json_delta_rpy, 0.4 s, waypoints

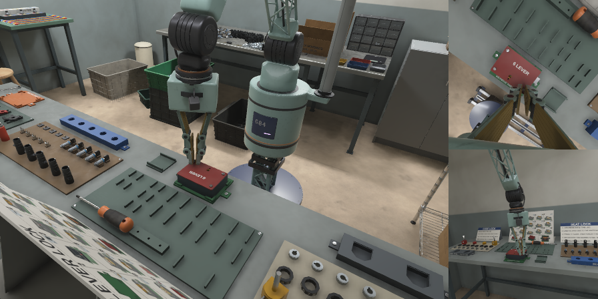R 715 21 915, 0 -1 -100, 48 -88 0, 7. Base. Camera 1242 420 1386, -72 -41 -56, -52 85 5

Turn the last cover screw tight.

{"arm": {"rotation": {"roll": 0.2, "pitch": 0.1, "yaw": -36.9}, "grip": 0.00}, "base": {"forward": 0.0, "left": 0.1, "turn_left": 0.0}}
